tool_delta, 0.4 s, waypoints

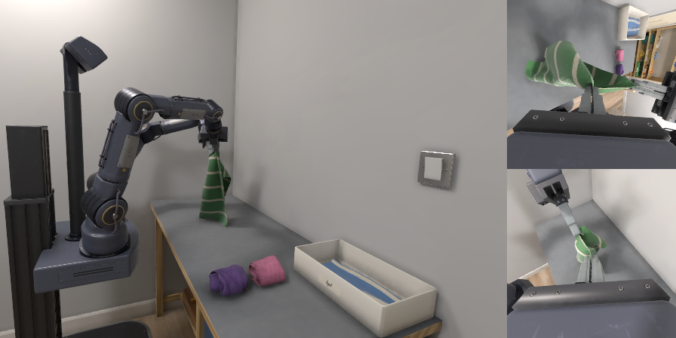R -161 102 1291, 0 70 71, 100 0 0, 2. L -199 135 1393, 28 75 -59, 19 -65 -73, 2. Base. Camera 1231, 1 14 99, 100 -4 0

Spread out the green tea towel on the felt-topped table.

R522505471502487498498 L500499527493499498498 B500500500
